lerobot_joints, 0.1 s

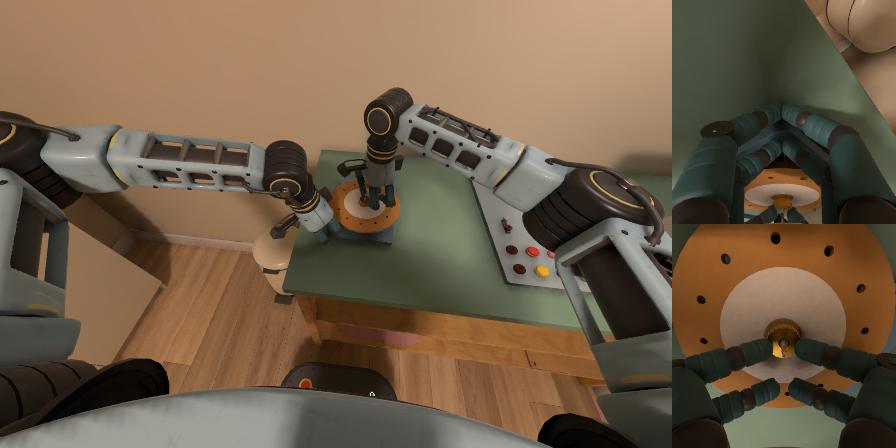R joints 86 16 -82 75 85 -95 38, 525 -42 44, 0 1 -100, 94 35 0, 14, tips 19 -15 108, 19 15 109, -19 11 107, -19 -11 107. L joints 103 41 -107 120 -95 64 123, 433 66 25, 20 -21 -96, 72 69 0, 0, tips 18 5 130, 19 -8 130, -19 -8 129, -19 6 129. Torso joints 567. Base. Camera 126 8 459, 60 6 -80, 11 -99 0
{"right_j1.pos": 85.9, "right_j2.pos": 16.4, "right_j3.pos": -82.4, "right_j4.pos": 75.5, "right_j5.pos": 84.5, "right_j6.pos": -94.8, "right_j7.pos": 37.8, "right_grip.pos": 13, "right_thumb_x.pos": 18.5, "right_thumb_y.pos": -15.3, "right_thumb_z.pos": 108.4, "right_index_x.pos": 18.6, "right_index_y.pos": 15.4, "right_index_z.pos": 108.5, "right_middle_x.pos": -18.6, "right_middle_y.pos": 11.2, "right_middle_z.pos": 106.8, "right_ring_x.pos": -18.6, "right_ring_y.pos": -11.0, "right_ring_z.pos": 106.8, "left_j1.pos": 102.6, "left_j2.pos": 41.2, "left_j3.pos": -106.7, "left_j4.pos": 119.7, "left_j5.pos": -95.4, "left_j6.pos": 63.7, "left_j7.pos": 123.5, "left_grip.pos": 0, "left_thumb_x.pos": 18.5, "left_thumb_y.pos": 4.8, "left_thumb_z.pos": 130.1, "left_index_x.pos": 18.6, "left_index_y.pos": -8.3, "left_index_z.pos": 130.4, "left_middle_x.pos": -18.6, "left_middle_y.pos": -7.6, "left_middle_z.pos": 129.4, "left_ring_x.pos": -18.6, "left_ring_y.pos": 5.7, "left_ring_z.pos": 129.5, "t1.pos": 567.1, "forward.pos": 0.0, "left.pos": 0.0, "turn_left.pos": 0.0}

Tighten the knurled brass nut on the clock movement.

{"right_j1.pos": 84.1, "right_j2.pos": 17.7, "right_j3.pos": -80.8, "right_j4.pos": 79.5, "right_j5.pos": 82.9, "right_j6.pos": -95.9, "right_j7.pos": 78.7, "right_grip.pos": 0, "right_thumb_x.pos": 18.5, "right_thumb_y.pos": -11.8, "right_thumb_z.pos": 106.9, "right_index_x.pos": 18.6, "right_index_y.pos": 10.0, "right_index_z.pos": 105.9, "right_middle_x.pos": -18.6, "right_middle_y.pos": 11.6, "right_middle_z.pos": 107.2, "right_ring_x.pos": -18.6, "right_ring_y.pos": -11.5, "right_ring_z.pos": 107.2, "left_j1.pos": 102.3, "left_j2.pos": 40.9, "left_j3.pos": -106.9, "left_j4.pos": 119.2, "left_j5.pos": -95.2, "left_j6.pos": 63.8, "left_j7.pos": 123.2, "left_grip.pos": 0, "left_thumb_x.pos": 18.5, "left_thumb_y.pos": 2.4, "left_thumb_z.pos": 129.2, "left_index_x.pos": 18.6, "left_index_y.pos": -5.1, "left_index_z.pos": 128.7, "left_middle_x.pos": -18.6, "left_middle_y.pos": -4.6, "left_middle_z.pos": 128.5, "left_ring_x.pos": -18.6, "left_ring_y.pos": 3.4, "left_ring_z.pos": 129.1, "t1.pos": 566.5, "forward.pos": 0.2, "left.pos": 0.2, "turn_left.pos": 0.0}
